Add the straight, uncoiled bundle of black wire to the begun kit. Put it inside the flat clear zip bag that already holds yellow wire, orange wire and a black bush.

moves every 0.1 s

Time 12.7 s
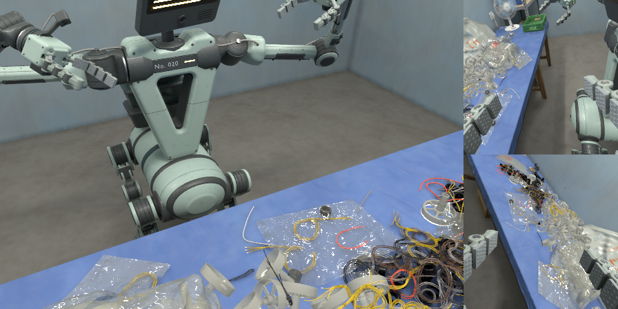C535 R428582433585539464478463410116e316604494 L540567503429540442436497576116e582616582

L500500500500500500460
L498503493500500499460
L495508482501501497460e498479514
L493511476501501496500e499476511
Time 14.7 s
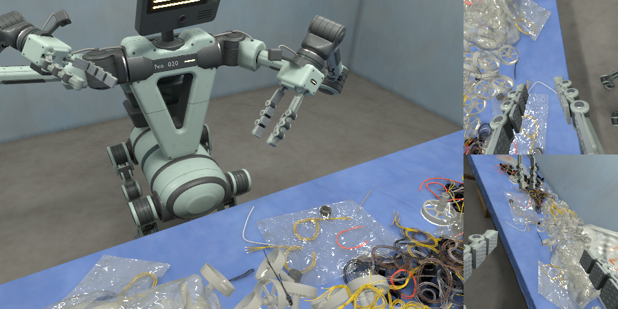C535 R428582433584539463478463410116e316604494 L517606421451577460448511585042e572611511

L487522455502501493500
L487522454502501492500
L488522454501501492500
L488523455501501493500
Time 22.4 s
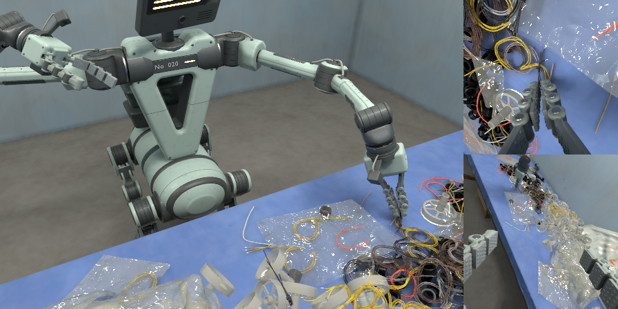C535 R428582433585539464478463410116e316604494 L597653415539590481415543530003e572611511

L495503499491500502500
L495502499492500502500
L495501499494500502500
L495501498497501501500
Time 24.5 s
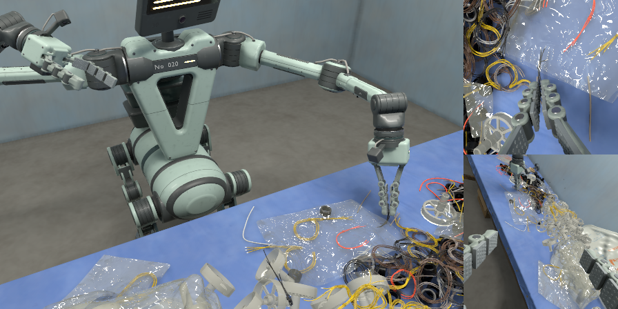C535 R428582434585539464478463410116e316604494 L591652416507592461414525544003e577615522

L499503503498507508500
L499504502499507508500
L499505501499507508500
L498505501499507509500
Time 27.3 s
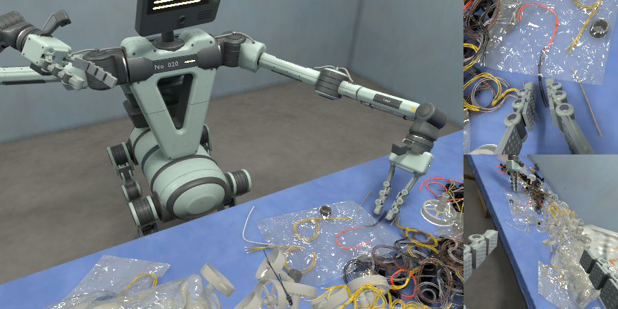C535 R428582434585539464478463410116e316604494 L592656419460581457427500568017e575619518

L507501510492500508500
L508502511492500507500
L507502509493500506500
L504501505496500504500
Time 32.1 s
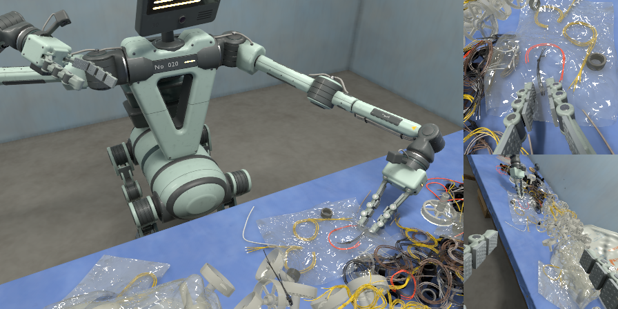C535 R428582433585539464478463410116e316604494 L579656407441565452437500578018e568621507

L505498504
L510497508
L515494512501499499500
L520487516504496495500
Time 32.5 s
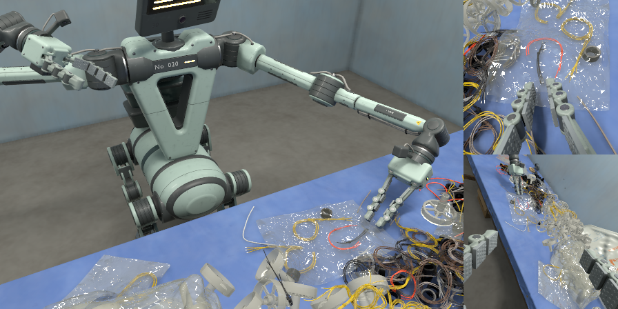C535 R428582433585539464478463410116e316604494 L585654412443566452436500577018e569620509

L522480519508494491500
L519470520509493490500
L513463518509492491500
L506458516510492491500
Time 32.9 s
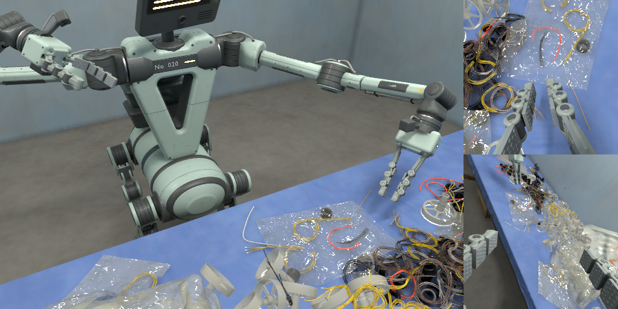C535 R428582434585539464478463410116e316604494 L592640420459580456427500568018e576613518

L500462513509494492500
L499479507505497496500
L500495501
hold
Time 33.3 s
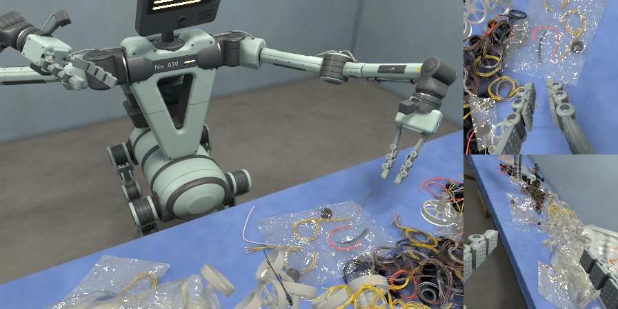C535 R428582433585539464478463410116e316604494 L592632422466585460424500565018e577607519

hold
hold
hold
hold
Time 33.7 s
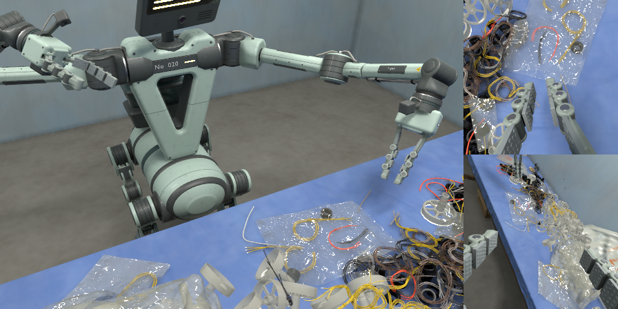C535 R428582433585539464478463410116e316604494 L592632422465585460424500565018e577607519

hold
hold
hold
hold
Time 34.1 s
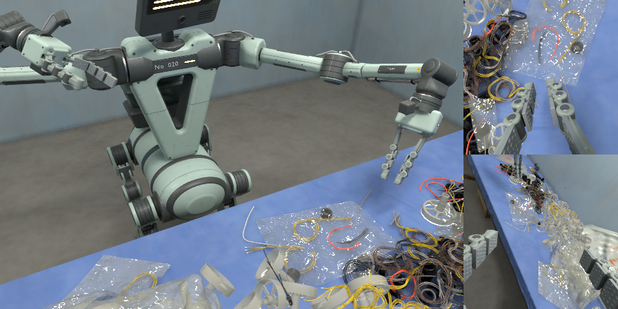C535 R428582433585539464478463410116e316604494 L592632422465585460424500565018e577607519

done
